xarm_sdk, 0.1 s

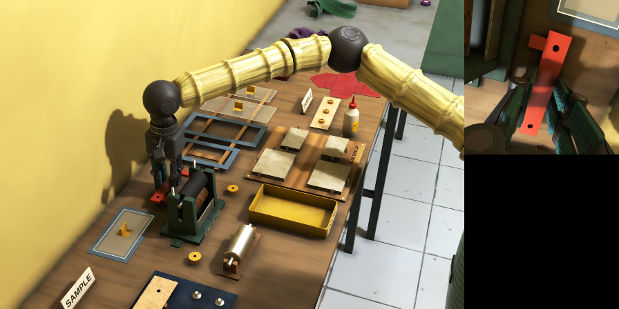R 881 -72 38, 0 1 -100, 100 0 0, 25. Camera 311 946 931, 30 -76 -58, -93 -37 0
arm.set_servo_cartesian([880.7, -71.8, 38.3, -180.0, -0.4, 89.9])
arm.set_gripper_position(193)

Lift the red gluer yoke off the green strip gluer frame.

arm.set_servo_cartesian([880.2, -70.3, 23.9, -180.1, -0.5, 90.0])
arm.set_gripper_position(121)
